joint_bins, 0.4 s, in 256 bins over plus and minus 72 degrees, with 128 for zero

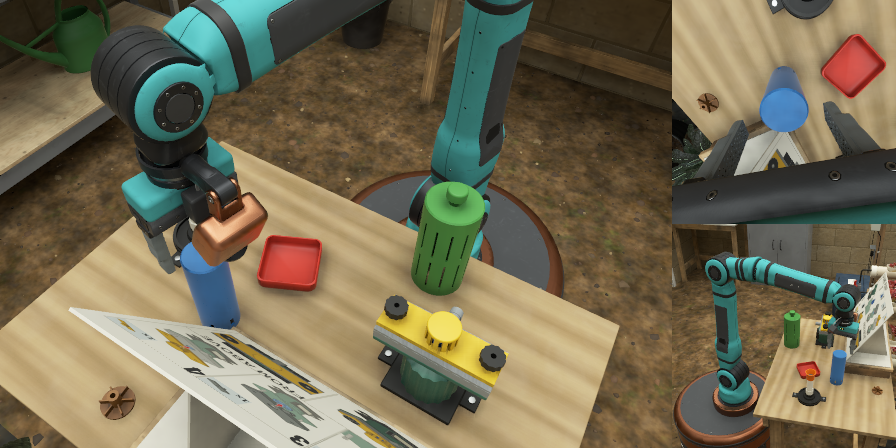R joints 19 -3 99 0 84 -92, 595 -179 178, 0 0 -100, -96 28 0, 82. Camera 879 164 695, -57 -31 -76, -49 87 1

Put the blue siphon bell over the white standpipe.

128 128 133 128 123 127 174
